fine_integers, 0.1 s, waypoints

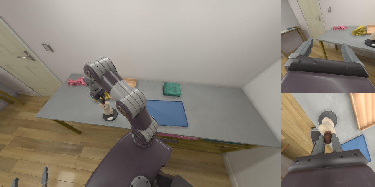R 488 -214 275, 1 0 -100, 17 -99 1, 26. L 413 301 266, 90 -43 -7, -43 -83 -35, 94. Base. Head -53 52. Camera -11 -59 905, 37 -49 -79, -80 -60 0
48827,-21358,27539,31251,2656,121,2633,41269,30133,26644,20761,-8891,21009,9400,0,0,0,-9285,9091

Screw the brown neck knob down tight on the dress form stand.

48542,-21271,27556,31221,2848,14,3433,41217,30140,26664,20751,-8900,21025,9400,-7,4,1,-9119,9043
